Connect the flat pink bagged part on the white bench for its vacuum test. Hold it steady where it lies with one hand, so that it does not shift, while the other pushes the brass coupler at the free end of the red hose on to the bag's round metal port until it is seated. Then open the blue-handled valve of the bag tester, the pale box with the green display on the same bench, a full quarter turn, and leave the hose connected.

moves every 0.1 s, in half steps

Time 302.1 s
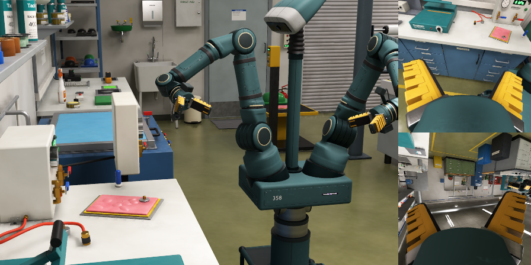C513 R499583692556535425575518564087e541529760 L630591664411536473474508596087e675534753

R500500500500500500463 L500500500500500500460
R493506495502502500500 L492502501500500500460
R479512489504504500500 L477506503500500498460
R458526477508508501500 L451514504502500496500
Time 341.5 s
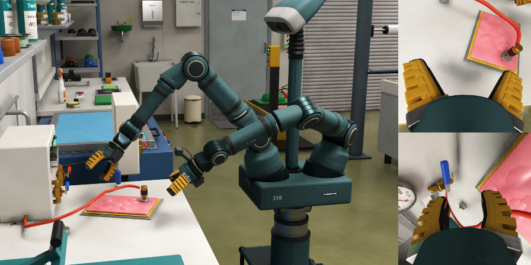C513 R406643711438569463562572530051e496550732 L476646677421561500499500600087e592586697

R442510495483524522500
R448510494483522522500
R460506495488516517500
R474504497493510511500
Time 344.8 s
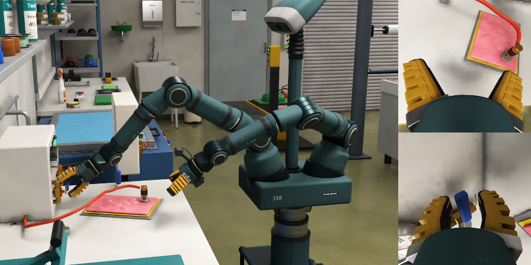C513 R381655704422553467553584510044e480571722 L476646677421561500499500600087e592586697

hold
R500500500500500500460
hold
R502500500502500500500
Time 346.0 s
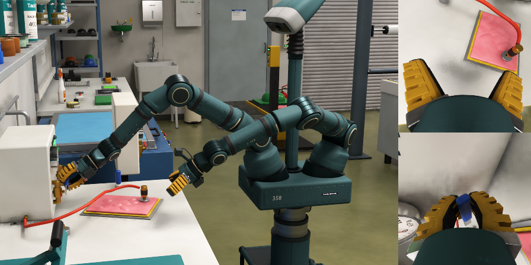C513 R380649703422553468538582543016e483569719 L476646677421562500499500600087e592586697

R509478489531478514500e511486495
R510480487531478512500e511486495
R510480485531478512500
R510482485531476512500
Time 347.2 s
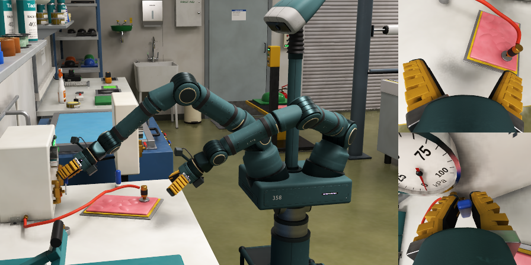C513 R381641696421553468489539591015e489567710 L476646677421561500499500600087e591586697

R511496477531478512500
R511496477531478512500
R511498475531476512500
R511500475531476512500e510502487
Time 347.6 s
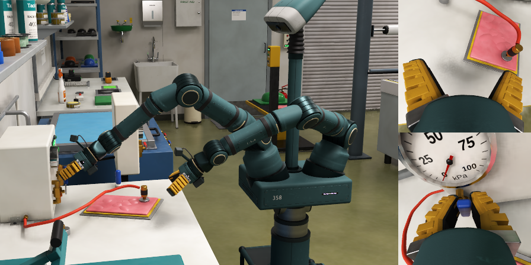C513 R382640693421553469474517595015e491567705 L476646677421561500499500600087e592586697

R509502475531476512500e508504487
R509502477529478510500e508506483
R509502479523480509500e508504483
R508504483517484506500e506504487
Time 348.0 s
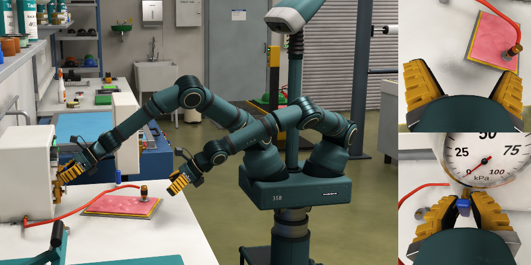C513 R383639689421553469461496592017e493568702 L476646677421561500499500600087e592586697

hold
hold
hold
R505504493500496500527
hold
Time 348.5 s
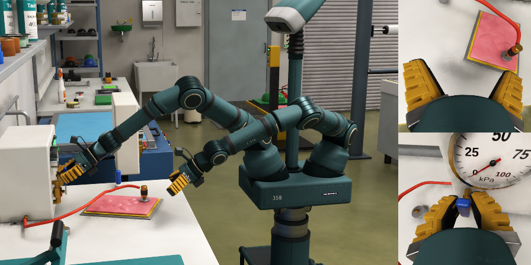C513 R383639689421553469459491591017e493569701 L476646677421561500499500600087e592586697

hold
hold
hold
R502498498500498500500
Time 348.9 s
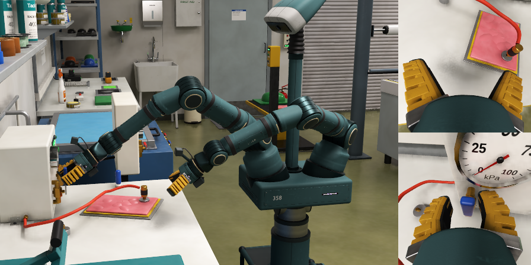C513 R384640688422553468457492590043e493569701 L476646677421561500499500600087e592586697

hold
L500500500
R504498502
R513492508498500500500
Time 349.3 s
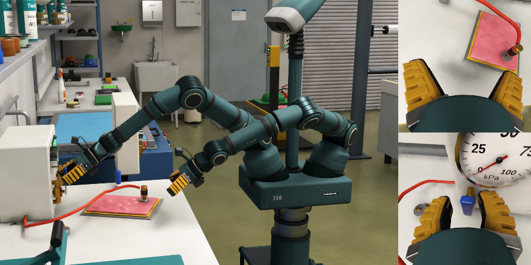C513 R384639688422553467457492590044e493568701 L476646677421561500499500600087e592586697

R527480513496502498500
R542470519496504498500
R553458527496504500540
R565448528498502500540
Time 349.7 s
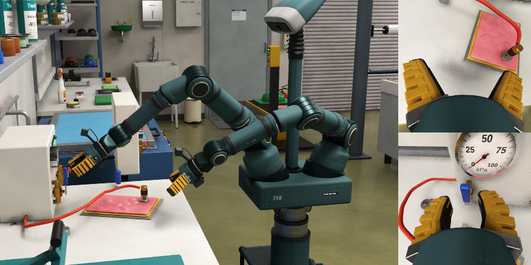C513 R394632693421552467459495591044e499560704 L476646677421561500499500600087e592586697

R571438531500500500540
R575434531500500500535e561414578
R569440528e554426587
R553454525e545444576
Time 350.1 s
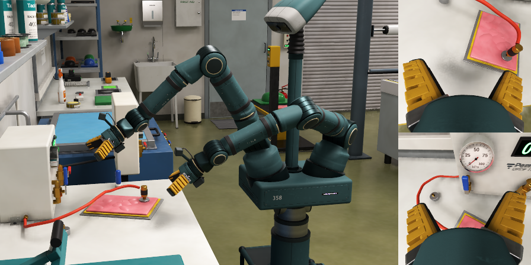C513 R408620699421552467459495591087e511543718 L476646677421561500499500600087e592586697

R535474514500500498500e529470548
R513490506e514488522
Re503496506
hold
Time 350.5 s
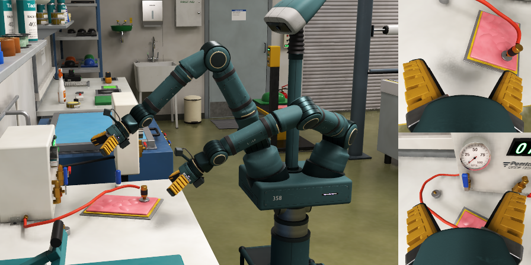C513 R411618700422553468459495591087e515539724 L476646677421561500499500600087e592586697

hold
hold
hold
hold
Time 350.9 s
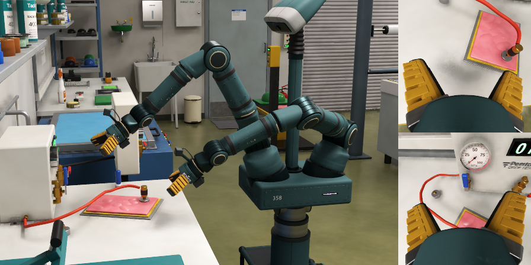C513 R411618700422553468459495591087e515539724 L476646677421561500499500600087e592586697

hold
hold
hold
hold
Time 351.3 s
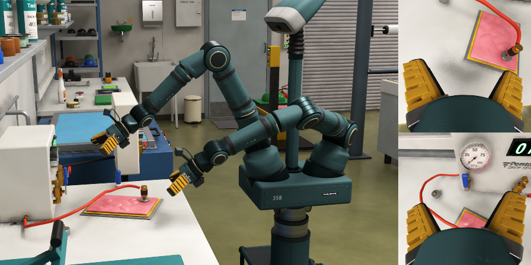C513 R411618700422553468459495591087e515539724 L476646677421561500499500600087e592586697

done
